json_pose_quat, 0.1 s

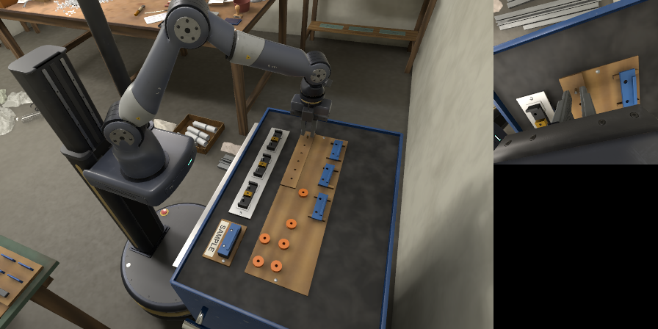R 549 245 31, 0 0 -100, 100 1 0, 18. Base. Camera 679 -470 678, -30 60 -74, 92 38 -7
{"arm": {"position": [0.549, 0.245, 0.031], "rotation": [0.001, 0.705, 0.709, 0.001], "gripper": 0.018}, "base": [0.000, 0.000, 0.000]}

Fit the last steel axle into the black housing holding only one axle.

{"arm": {"position": [0.549, 0.244, 0.023]}}
